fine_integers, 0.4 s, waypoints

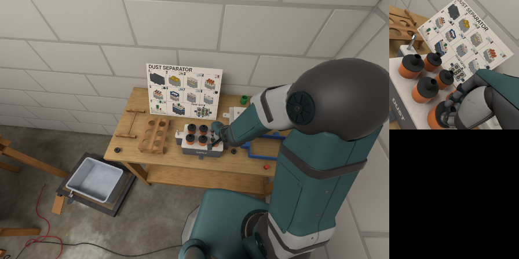R 392 237 142, 0 0 -100, 84 55 0, 9, tips 16 30 124, 22 53 125, 4 54 124. Base. Head 21 58. Camera 3 197 826, 49 19 -85, 35 -94 0
39154,23711,14157,14917,27642,64,896,1610,2953,12438,2178,5297,12533,392,5403,12440,0,0,0,3602,10168

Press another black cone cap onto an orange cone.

39045,23622,12466,14920,27650,37,0,1652,4482,12013,2024,4380,12160,431,4937,12225,1,2,5,3602,10168
